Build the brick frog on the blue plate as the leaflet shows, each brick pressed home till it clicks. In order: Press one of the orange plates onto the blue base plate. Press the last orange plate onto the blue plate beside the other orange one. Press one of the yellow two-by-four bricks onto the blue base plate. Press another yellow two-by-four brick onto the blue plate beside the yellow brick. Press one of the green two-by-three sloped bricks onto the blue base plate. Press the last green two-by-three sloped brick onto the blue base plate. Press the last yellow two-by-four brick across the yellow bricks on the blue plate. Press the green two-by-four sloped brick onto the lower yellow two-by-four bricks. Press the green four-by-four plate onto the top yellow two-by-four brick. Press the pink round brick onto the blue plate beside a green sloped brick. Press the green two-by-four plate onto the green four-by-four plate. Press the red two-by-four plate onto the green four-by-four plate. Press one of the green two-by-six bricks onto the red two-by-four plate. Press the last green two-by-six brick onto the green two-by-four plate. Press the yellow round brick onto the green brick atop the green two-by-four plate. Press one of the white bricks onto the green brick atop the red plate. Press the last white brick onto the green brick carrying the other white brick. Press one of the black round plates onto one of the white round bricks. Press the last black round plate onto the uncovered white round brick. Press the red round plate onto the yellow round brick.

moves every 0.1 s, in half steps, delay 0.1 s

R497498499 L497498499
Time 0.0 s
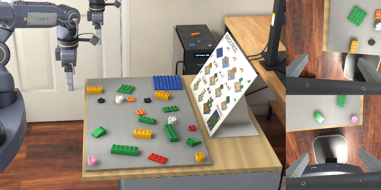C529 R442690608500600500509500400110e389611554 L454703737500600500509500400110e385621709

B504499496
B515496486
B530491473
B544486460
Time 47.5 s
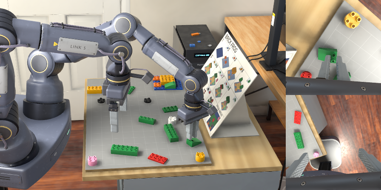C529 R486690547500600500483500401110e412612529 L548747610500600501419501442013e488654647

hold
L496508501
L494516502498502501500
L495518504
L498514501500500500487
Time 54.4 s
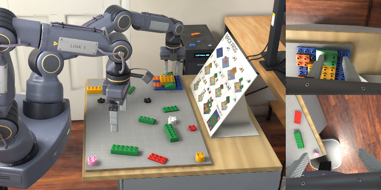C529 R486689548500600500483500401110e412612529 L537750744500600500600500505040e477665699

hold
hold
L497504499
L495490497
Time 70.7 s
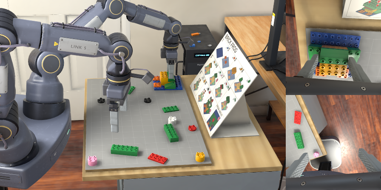C529 R486690548500600500483500401110e412612529 L534744732500600500506500400065e471652699

L497496497
L493482498
L482468495500498500496
L457464484500486500500
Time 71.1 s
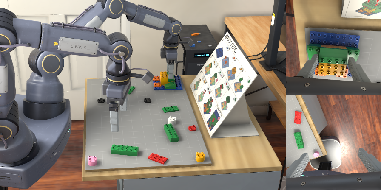C529 R486689548500600500483500401110e412612529 L534743732500600500506500400065e470651699

L432472475500470500500
L413482470500454500500
L404494469500442500500
L402498468500438500500
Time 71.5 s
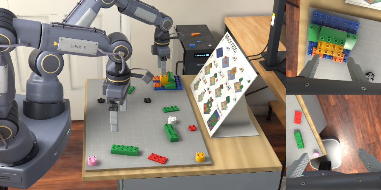C529 R486689548500600500483500401110e412612529 L522738728500600500525500403061e462639696

L404500467500438500500
L404502467498438501500
L404508467498438501500
L409516470501436502500
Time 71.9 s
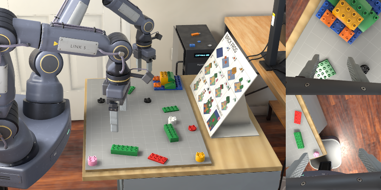C529 R486689548500600500483500401110e412612529 L502738721501600500564500423061e451627691

L422526472501438502500
L446532481498448501500
L470532491500462500500
L484522497500480500500
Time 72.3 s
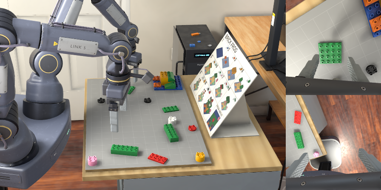C529 R486689547500600500483500401110e412612529 L486743716500600500590500457061e446623689

L495512497
hold
hold
hold
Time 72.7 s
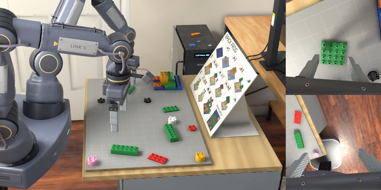C529 R486689548500600500483500401110e412612529 L485747715500600500594500465061e448624689

L497510499
L497522499
L497526499501498502500
L497522499
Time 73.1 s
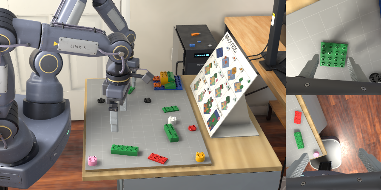C529 R486689548500600500483500401110e412612529 L485750715500600500594500465061e449625690

L497518499
L497514499499500498460
L497508499499500498460
L498500501500500500460
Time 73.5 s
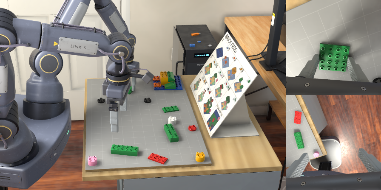C529 R486689548500600500483500401110e412612529 L485754715500600500594500466061e452628691

hold
L498500501500500500490
L499500498500500500490
L499496498500500500490
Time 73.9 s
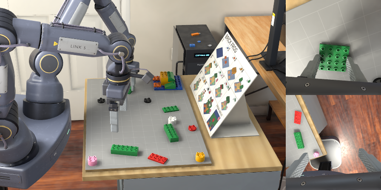C529 R486689548500600500483500401110e412612529 L485754715500600500594500466057e452628691

L499476498
L503452501
L519432509500494500500
L545424517500486500500
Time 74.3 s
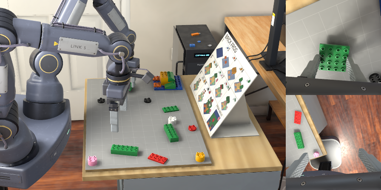C529 R486689548500600500483500401110e412612529 L485748715500600500594500466057e449625690

L573438527500480500500e511504495
L595460537500476500500e541526504
L607480542500474500500e564544510
L611490541502472499500e572554509
